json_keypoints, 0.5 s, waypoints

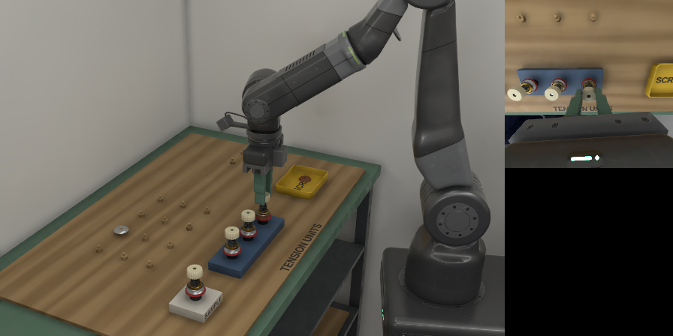R 426 -70 95, 0 0 -100, -23 -97 0, 24. Camera 285 1140 780, 12 -88 -46, -99 -14 0
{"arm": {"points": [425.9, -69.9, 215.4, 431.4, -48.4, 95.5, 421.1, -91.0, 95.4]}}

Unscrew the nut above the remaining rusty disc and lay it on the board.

{"arm": {"points": [428.1, -69.8, 226.5, 431.6, -53.4, 106.5, 424.1, -85.9, 106.4]}}
